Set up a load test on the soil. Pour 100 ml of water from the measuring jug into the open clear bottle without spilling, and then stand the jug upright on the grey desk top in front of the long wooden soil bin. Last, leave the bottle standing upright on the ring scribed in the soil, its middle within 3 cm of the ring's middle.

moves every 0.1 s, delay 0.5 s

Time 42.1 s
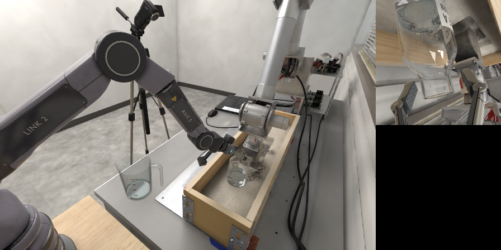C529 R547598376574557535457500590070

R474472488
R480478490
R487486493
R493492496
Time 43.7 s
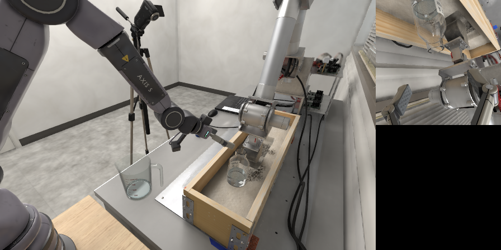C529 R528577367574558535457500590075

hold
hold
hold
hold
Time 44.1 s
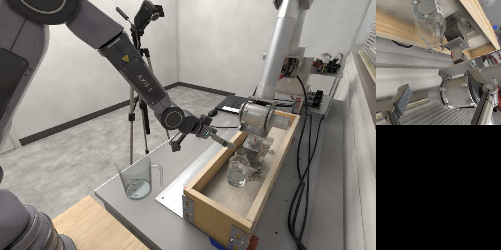C529 R528577367574557535457500590075

hold
hold
hold
hold
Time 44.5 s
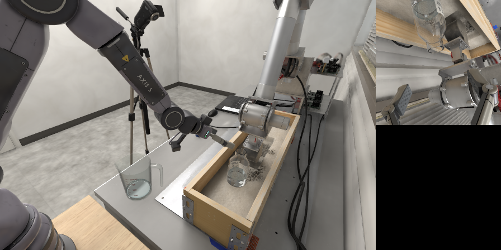C529 R528577367574557535457500590075

done
